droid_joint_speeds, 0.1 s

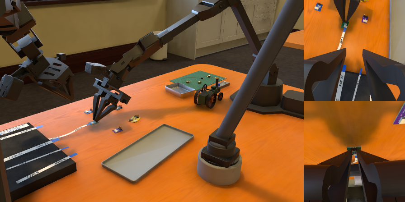R joints 51 34 87 41 27 -58, 388 28 774, 13 64 -76, -98 22 1, 7. L joints 37 9 99 28 60 115, 365 138 885, -4 -48 -88, -100 1 4, 24. Camera -223 553 1182, 55 -72 -41, -79 -61 1

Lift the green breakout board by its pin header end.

[-0.12, -0.32, -0.10, -0.03, 0.59, -0.27, 0.96, 0.04, 0.01, -0.03, 0.00, -0.04, 0.13, 0.64]
